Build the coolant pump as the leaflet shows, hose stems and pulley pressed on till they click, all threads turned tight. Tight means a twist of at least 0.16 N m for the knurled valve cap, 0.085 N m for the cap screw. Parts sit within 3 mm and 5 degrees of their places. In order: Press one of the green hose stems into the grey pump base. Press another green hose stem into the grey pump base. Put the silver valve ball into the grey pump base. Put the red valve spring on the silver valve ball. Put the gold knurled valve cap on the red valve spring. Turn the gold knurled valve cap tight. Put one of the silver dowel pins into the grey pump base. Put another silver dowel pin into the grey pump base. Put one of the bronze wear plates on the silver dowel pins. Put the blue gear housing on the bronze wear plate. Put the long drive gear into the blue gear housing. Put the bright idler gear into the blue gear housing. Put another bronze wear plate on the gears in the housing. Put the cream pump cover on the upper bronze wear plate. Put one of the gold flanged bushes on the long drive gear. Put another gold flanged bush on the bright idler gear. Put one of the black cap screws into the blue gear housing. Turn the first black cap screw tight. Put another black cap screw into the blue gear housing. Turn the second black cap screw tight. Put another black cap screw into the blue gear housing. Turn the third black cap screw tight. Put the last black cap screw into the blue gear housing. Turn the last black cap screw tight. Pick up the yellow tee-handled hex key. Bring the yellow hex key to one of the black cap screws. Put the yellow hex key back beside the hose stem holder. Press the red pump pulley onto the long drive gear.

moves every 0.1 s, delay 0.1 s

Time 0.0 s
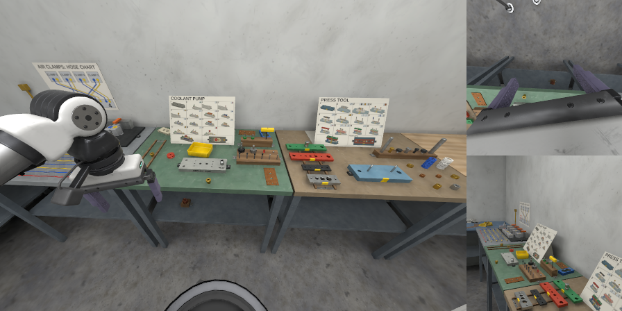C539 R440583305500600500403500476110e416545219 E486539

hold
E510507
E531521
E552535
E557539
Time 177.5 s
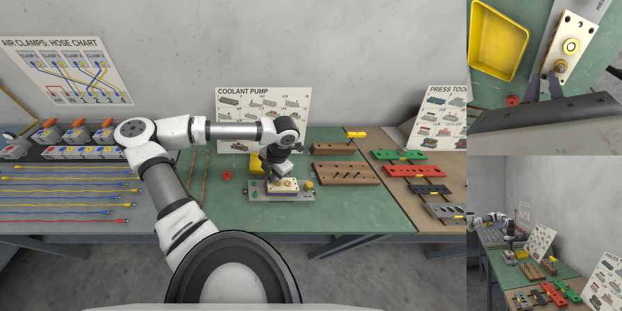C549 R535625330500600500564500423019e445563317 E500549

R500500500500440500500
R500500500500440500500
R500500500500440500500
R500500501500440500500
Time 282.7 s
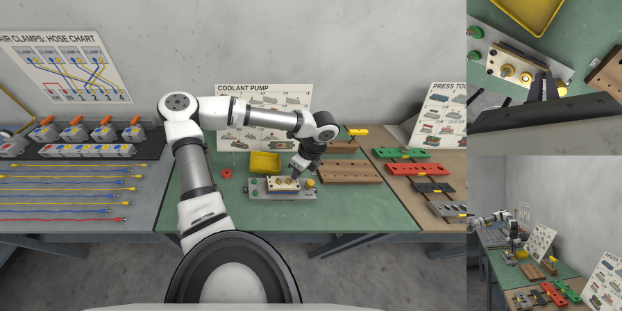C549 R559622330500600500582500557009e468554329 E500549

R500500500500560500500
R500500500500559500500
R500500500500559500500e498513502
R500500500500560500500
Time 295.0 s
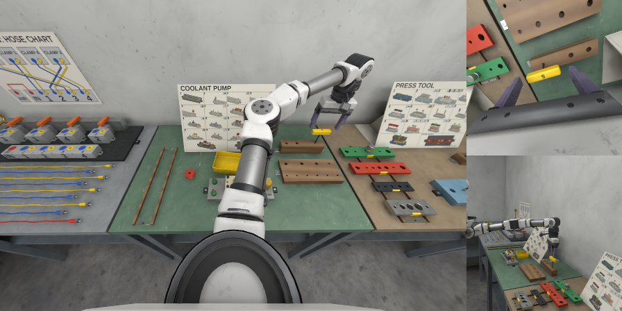C549 R597603380500600499400500503096e520561334 E500549

hold
hold
hold
R500504500500500499500
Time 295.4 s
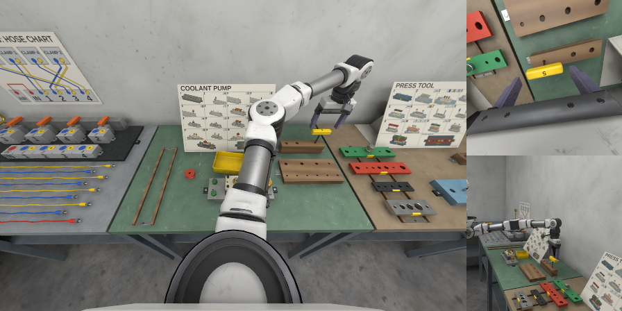C549 R598604381500600500400500500096e521561334 E500549

R500509500
R500515500
R500517500
R500515500
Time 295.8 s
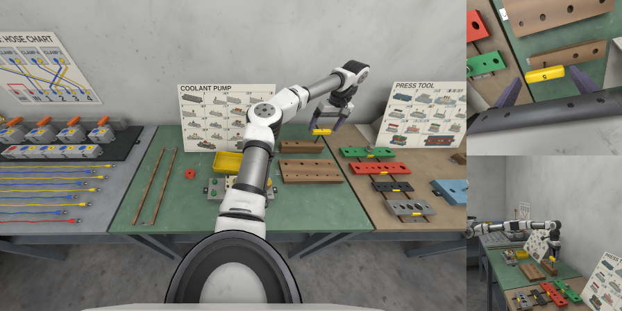C549 R598610381501600500400501500096e520564335 E500549

R500510500
R500505500
hold
hold
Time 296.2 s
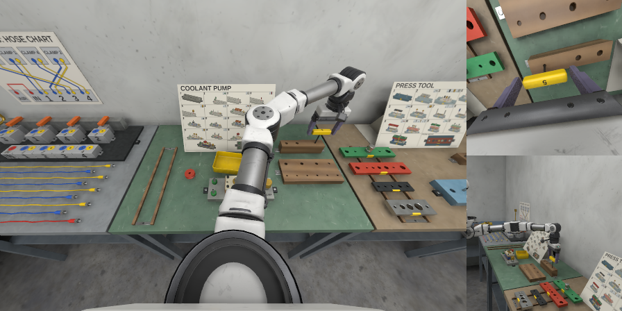C549 R598612381501600500400501500096e519565335 E500549

R500499500500500500460
R500499500500500500460
R500500500500500500460
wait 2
R500500500500500500460
R500500500500500500490
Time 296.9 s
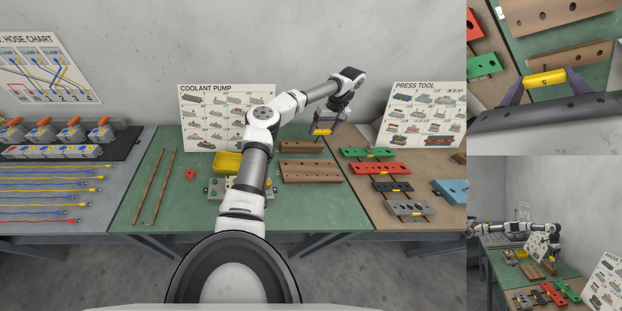C549 R598612381501600500400501500079e519565335 E500549

R500500500500500500490
R500500500500500500490
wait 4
R500488500
R500476500
R500466500
R497464498500499500500
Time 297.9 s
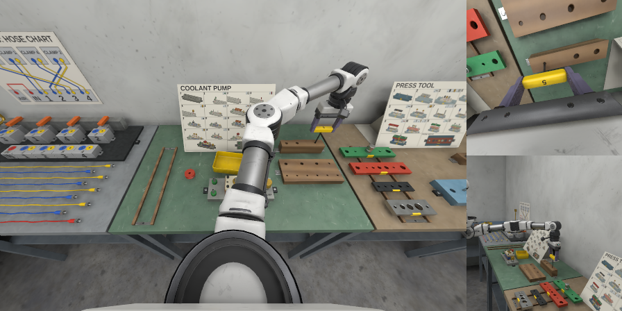C549 R598607381501600500400501500079e520563334 E500549

R483468491500493500500
R466475484500486500500
R452481477499482500500
R445485473499480500500e432487499
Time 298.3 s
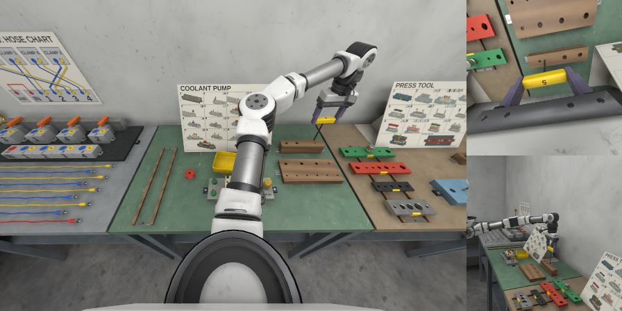C549 R588593376501600501401502486079e505555335 E500549

R441490471499479500500e431482493
R440492470499478500500
R440493469499478501500
R440494470499479501500
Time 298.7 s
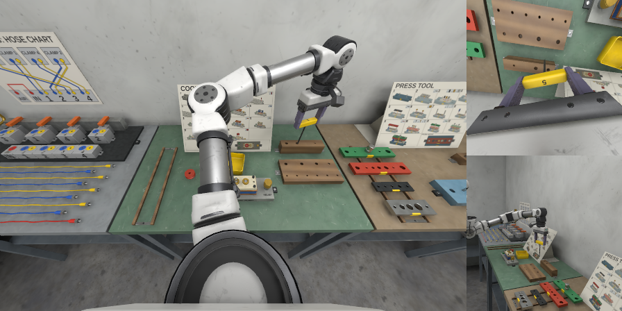C549 R563589364501600501410502456079e476549330 E500549

R441496470499479500500
R440496470499478500500
R440497470499478500500
R440498470499479500500
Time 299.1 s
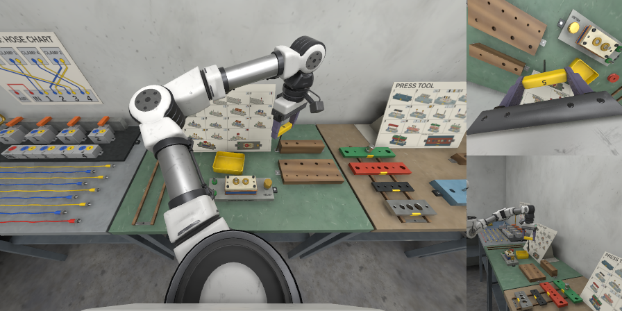C549 R541587353501600501426502433079e457547321 E500549

R440499470499479500500
R441500470499478500500
R443502471499478500500
R447505473499479500500
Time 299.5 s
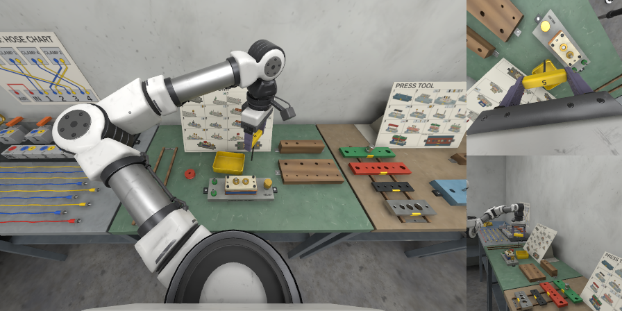C549 R512586338501600501454501411079e430548296 E500549

R459508479499482500500
R472510486499485501500
R486507493499491501500
R496502498500496500500
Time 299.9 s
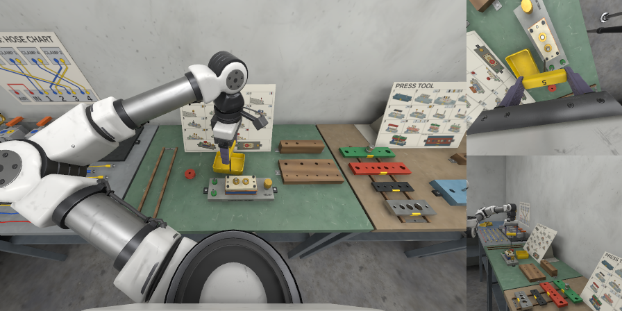C549 R497589331500600500475501403079e422550283 E500549

R500500499
hold
R500502500
R500510501
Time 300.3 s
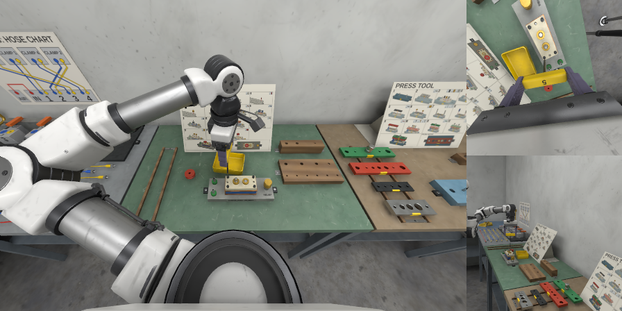C549 R496590330500600501479501402079e421550282 E500549

R500518500500500499500
R500517500
R499511500501504500500
R500505500501520500500
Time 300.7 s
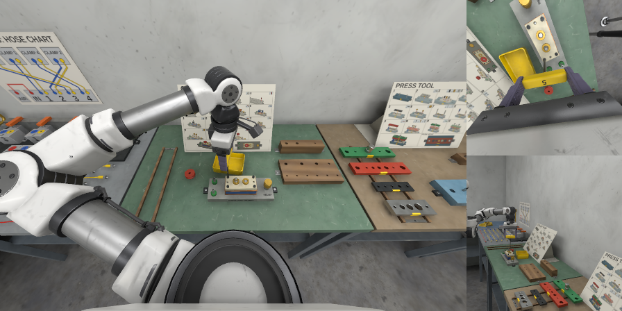C549 R496596330501600501478501402079e420554281 E500549

R500502500500537500500e500502500
R500502500499545500500e500500500
R500501500499543500500e500494497
R500500500500528500500e501492497
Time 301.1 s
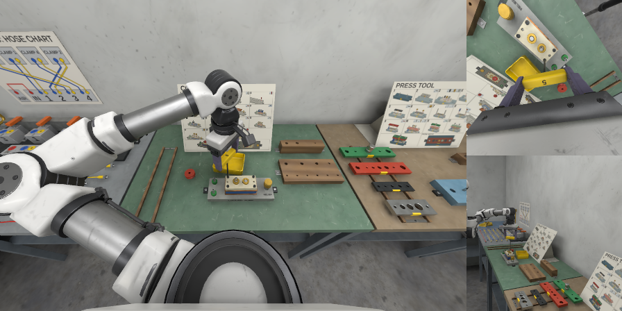C549 R496597330501600500432501427079e420554281 E500549

R500500500500512500500
hold
hold
R500499500500497500500
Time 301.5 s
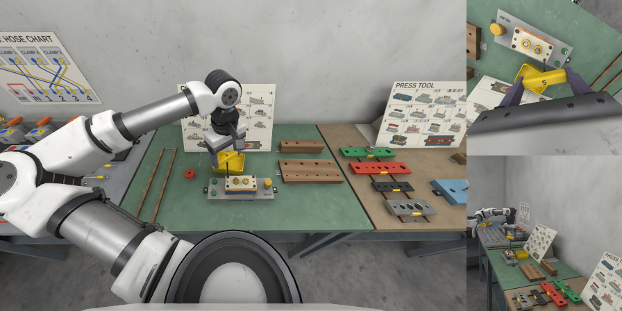C549 R496597330501600500421501439079e420553281 E500549

R500498500500494500500
R500496500500495500500
R500494500500496500500
R500493500500497500500
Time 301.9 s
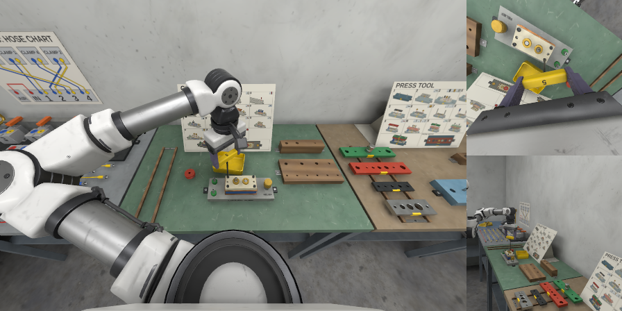C549 R496596330501600500425501433079e420551280 E500549

R500491498500497500500
R500487489500492500500
R500484479500486500500
R500490476500484500500
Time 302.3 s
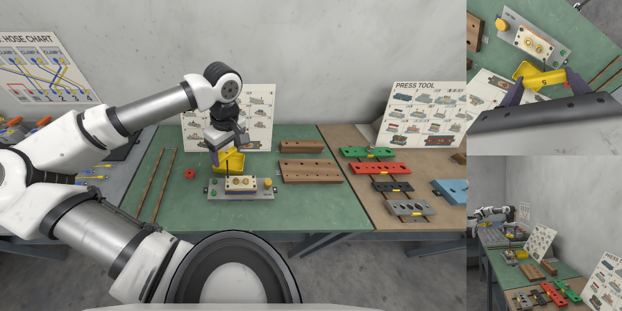C549 R496591327501600501432501427079e420547276 E500549

R500498480499485500500
R500502489499491500500
hold
hold
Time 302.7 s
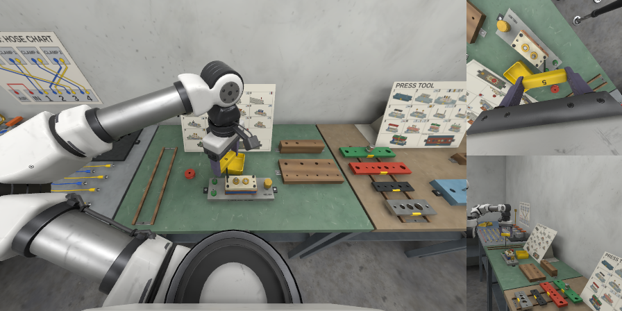C549 R496590320501600500446501416079e419545272 E500549

hold
R500509500
R501518500e497505499
R500518500500499499500
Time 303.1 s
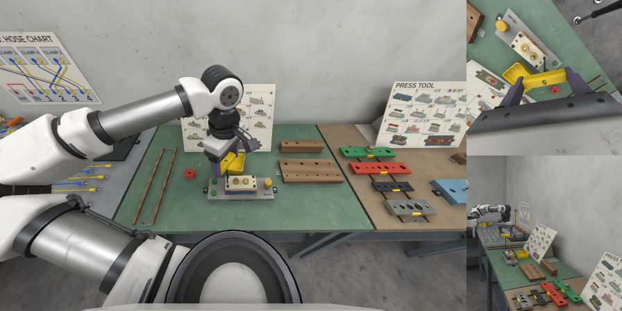C549 R496592320501600500446501416079e419546272 E500549

R500511500501503499500
R500505500501519500500
R500503500500537500500
R501502500499546500500
